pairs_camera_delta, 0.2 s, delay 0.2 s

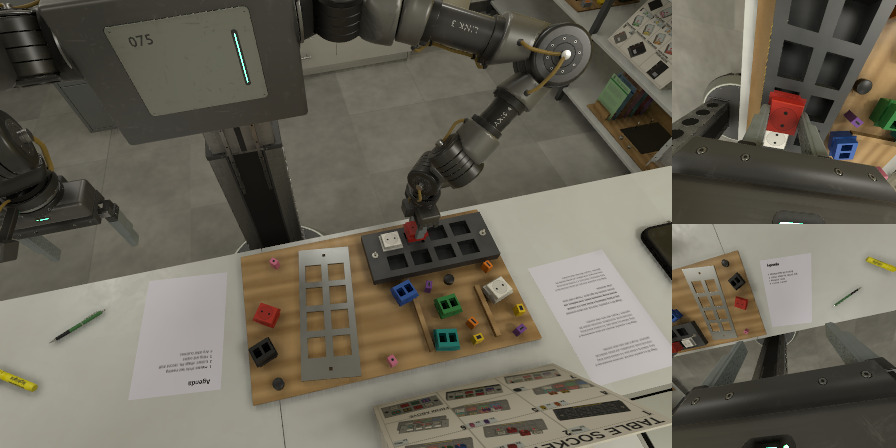R -379 33 604, 5 55 84, -98 20 -7, 110. L 206 7 994, 4 55 83, 20 81 -55, 39. Base. Camera 935, -4 -55 -84

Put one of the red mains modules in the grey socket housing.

R: position x=+0 y=+0 z=+0 | L: position x=+1 y=+7 z=+11 grip=-10 | base forward=+0 left=+0 turn_left=+0.0
